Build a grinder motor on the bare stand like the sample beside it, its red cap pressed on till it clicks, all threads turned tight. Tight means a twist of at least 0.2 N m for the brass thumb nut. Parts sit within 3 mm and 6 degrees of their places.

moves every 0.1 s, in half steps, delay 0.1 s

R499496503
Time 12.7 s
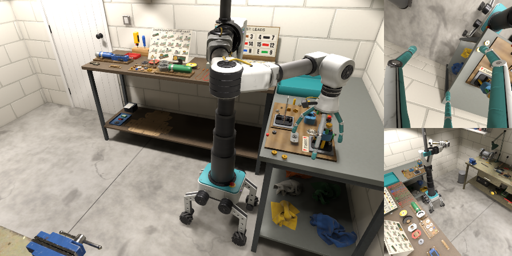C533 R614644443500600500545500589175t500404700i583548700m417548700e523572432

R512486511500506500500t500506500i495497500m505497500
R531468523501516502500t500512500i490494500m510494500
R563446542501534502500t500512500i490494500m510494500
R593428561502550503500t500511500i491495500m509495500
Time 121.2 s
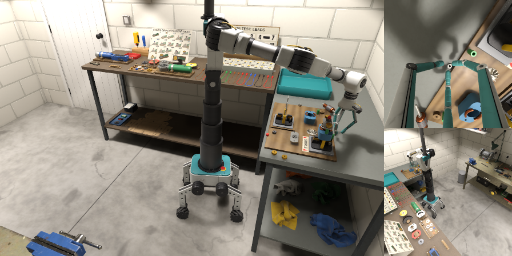C533 R696695534500600500407500538024t500481700i516509700m484509700e612588514

R502526506
R499528503
R497520502
hold
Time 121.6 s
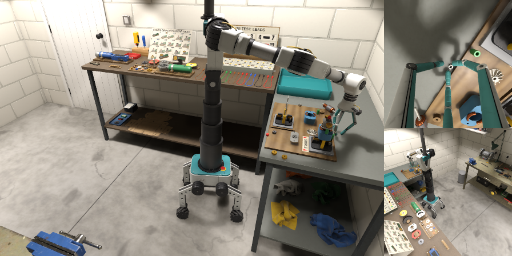C533 R697699535500600500408500538024t500481700i516509700m484509700e613591516

hold
hold
hold
R497498502t500503500i497498500m503498500
R495498503t500506500i495497500m504497500
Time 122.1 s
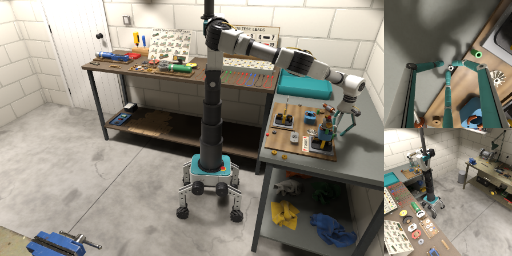C533 R697700535500600500407500538024t500481700i516509700m484509700e613591516

Rm505497500
R495496503t500502500i499499500m501500500
Rt500503499i495497498m506497498
Rt500507497i489494496m511495496
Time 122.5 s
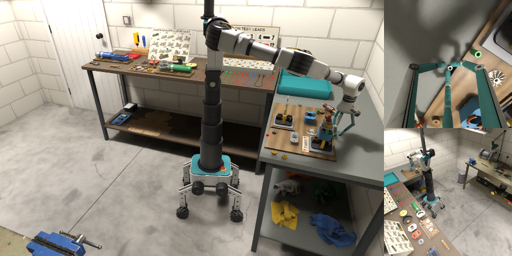C533 R696700535500600500407500538015t500487700i513507700m487507700e613591516

Rt500510496i486493494m514493494
Rt500507497
hold
Rt500505499i491496497m509496497
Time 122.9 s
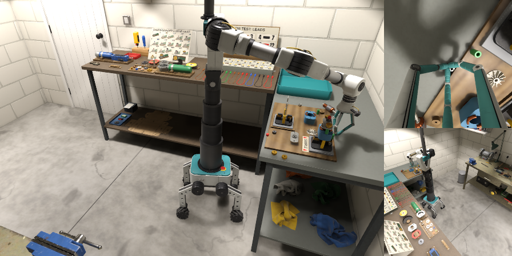C533 R696700535500600500407500538000t500494696i506502697m494502696e613591516

Rt500495503i504503503m496503503
Rt500497502i500502502m499502502
Rt500496502i503503502m497503502
Ri502503501m498502501
